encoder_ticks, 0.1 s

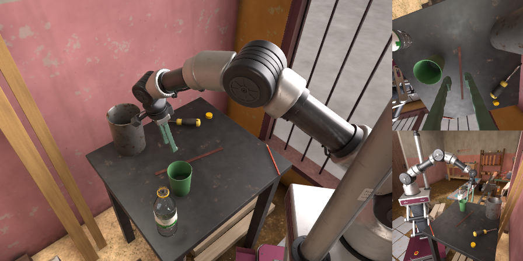R joints -76 56 -12 68 0 61 115, 297 578 161, 12 -14 -98, 72 70 -2, 33. Torso joints 242. Camera -353 386 881, 71 11 -70, 16 -99 1
1184,2691,1913,2827,2043,2737,3356,33,242

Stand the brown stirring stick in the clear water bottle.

1180,2761,1901,2767,2058,2737,3410,33,242
